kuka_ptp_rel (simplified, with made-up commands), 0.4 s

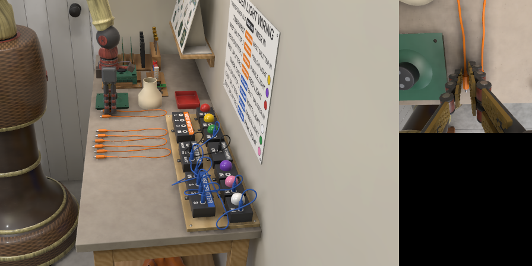R joints 40 41 12 112 -2 16 152, 411 -317 27, -3 1 -100, -17 -98 -1, 10. Torso joints 293. Base. Camera 179 -1851 831, 31 80 -51, 94 -34 5

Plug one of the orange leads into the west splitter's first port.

PTP_REL {A1 6.51, A2 -7.53, A3 3.34, A4 -1.18, A5 38.68, A6 3.84, A7 -41.71}
GRIP(7.0)
